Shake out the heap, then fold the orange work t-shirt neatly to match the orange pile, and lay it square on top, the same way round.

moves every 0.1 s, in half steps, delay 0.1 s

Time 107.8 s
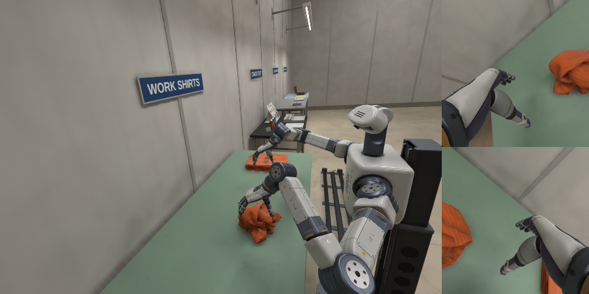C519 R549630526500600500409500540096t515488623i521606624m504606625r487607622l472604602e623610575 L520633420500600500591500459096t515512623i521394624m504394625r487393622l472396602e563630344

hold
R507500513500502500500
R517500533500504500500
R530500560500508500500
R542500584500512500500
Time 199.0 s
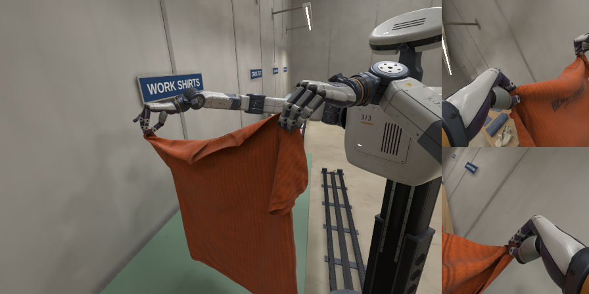C519 R425539427442577472431436467000t515531623i521545624m503543624r488547621l472588610e535537495 L531529360428570499567570526000t514460625i522449626m505450626r488453622l473451609e595553295

hold
hold
hold
hold
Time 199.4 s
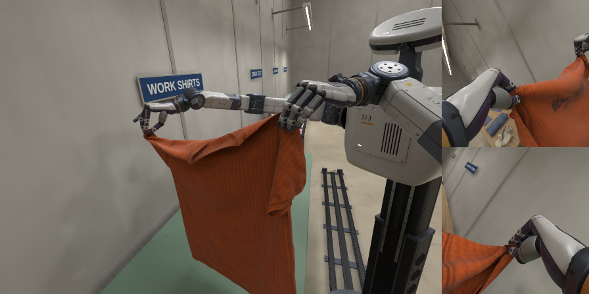C519 R425539427442577472431436467000t515531623i521545624m503543624r488547621l472588610e535537495 L531529360428570499567570526000t514460625i522449626m505450626r488453622l473451609e595553295

hold
hold
hold
hold
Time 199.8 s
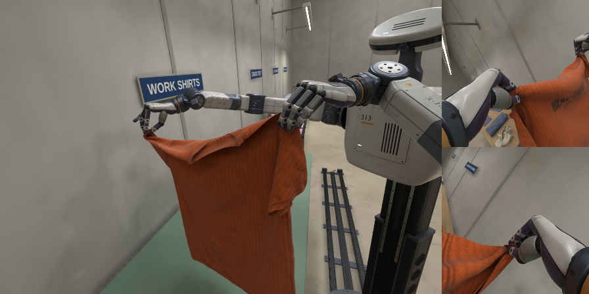C519 R425539427442577472431436467000t515531623i521545624m503543624r488547621l472588610e535537495 L531529360428570499567570526000t514460625i522449626m505450626r488453622l473451609e595553295

hold
hold
hold
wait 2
R498500502500502500500 L502500504
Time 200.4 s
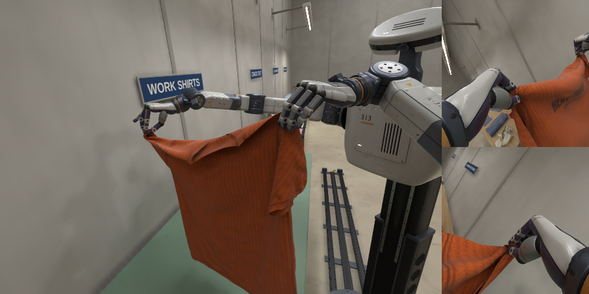C519 R425539427442577472431436467000t515531623i521545624m503543624r488547621l472588610e535537495 L531529360428570499567570526000t514460625i522449626m505450626r488453622l473451609e595553295

R494500505500504500500 L503500506
R491502507500508500500 L505498512
R487504509500512500500 L507498513
R485504509500514500500 L507500515
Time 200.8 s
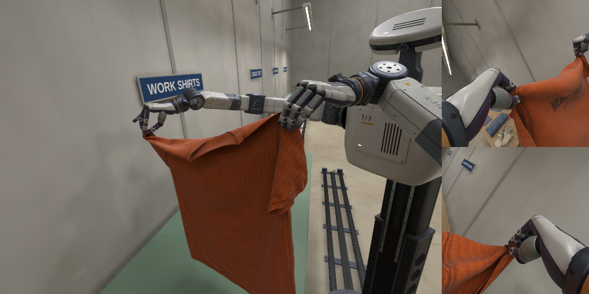C519 R423539428441577476429436471000t515531623i521545624m503543624r488547621l472588610e535536494 L532529363428570499567570526000t514460625i522449626m505450626r488453622l473451609e593553296

R487504511500514500500 L507500515
R489502509500512500500 L505500512
R495486513 L507482515
R514400547502504502500 L521398548
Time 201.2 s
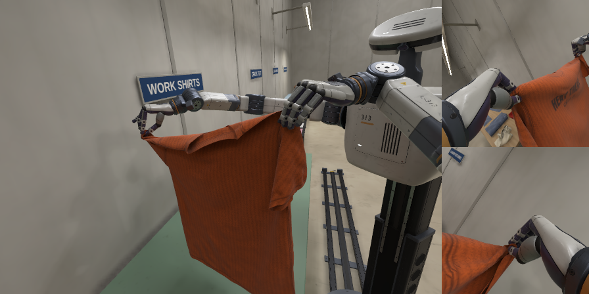C519 R421538431440577480427436476000t515531623i521545624m503543624r488547621l472588610e534536492 L533526366428570499567569526000t514460625i522449626m505450626r488453622l473451609e591551299

R533318579 L536320581e443342598
R535344571 L537348573498500500500
R519450532 L523450532
R482604461 L484600457
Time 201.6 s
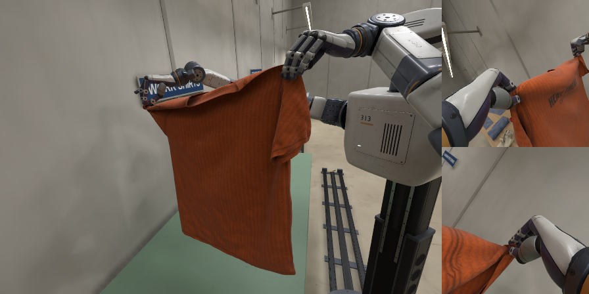C519 R426514443438576480428435476000t515531623i521545624m503543624r488547621l472588610e537527495 L539503378428570498567570525000t515460625i522449626m505450626r488453622l473451609e584530312

R453702408 L453702406
R456680412 L456674414e557636420
R482562461 L483560467e525538470
R522392546498500500500e502496504 L524394546e464412546
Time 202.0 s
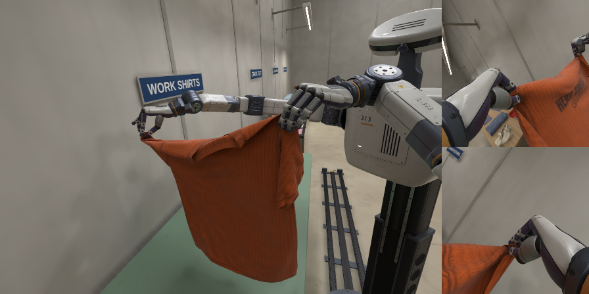C519 R418541428439577481427436475000t515531623i521545624m503543624r488547621l472588610e534537492 L530530363429570499567569526000t515460625i522449626m505450626r488453622l473451609e592552298

R552290604e526418522 L554292601e441336600
R549326592 L551324592
R519442534 L521444534
R473614446 L473606446
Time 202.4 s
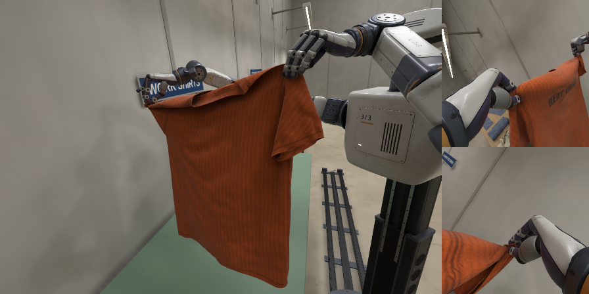C519 R428513445438576479427435477000t515531623i521545624m503543624r488547621l472588610e538526495 L540503380428569498567570525000t515459625i522449626m505450626r488453622l473451609e584530312

R444710391 L442704393
R453682408 L453674410e559632418
R487558469 L489556473
R529386556 L531390555
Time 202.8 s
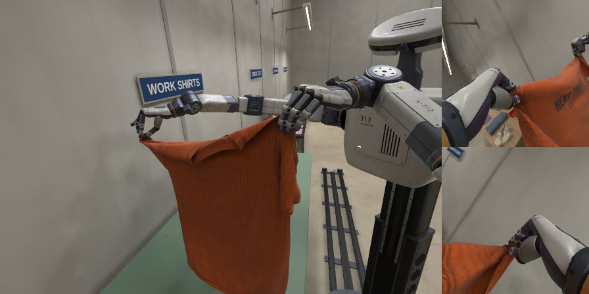C519 R418541427440577481427437475000t515531623i521545624m503543624r488547621l472587610e534537492 L530530363429570499567569526000t515459625i522449626m505450626r488453622l473451609e592552298

R554288607 L558292605e437338602
R544324588 L549326590e460356584
R514452525 L517448529e492450527
R468610441 L466606441e521584448
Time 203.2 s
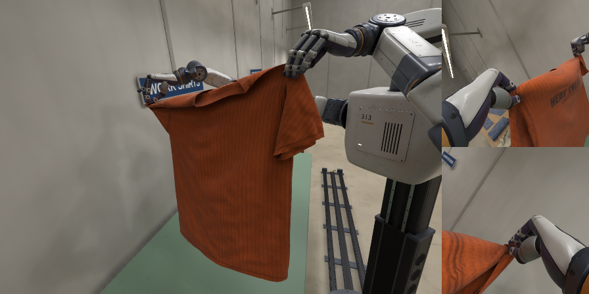C519 R428513445438576479427435477000t515531623i521545624m503543624r488547621l472587610e538526495 L540502380428569498567570525000t515459625i522449626m505450626r488453622l473451609e584530312

R444708391 L444704391
R457680410 L458676414
R489572465 L489570469
R511490511 L513492513
